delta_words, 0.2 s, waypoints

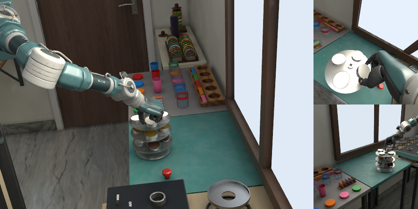R -87 767 1373, -9 95 31, 98 2 21, 29, tips 15 15 124, 15 74 125, 7 45 63, -10 41 57, -21 41 51. Base. Camera 1745, -4 46 89, 100 9 0

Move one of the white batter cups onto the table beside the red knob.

R up 9 away 1 tipnear 3 tipright 1 close 15t501512498i501488498m500500499r499501499l500500500 B500500500
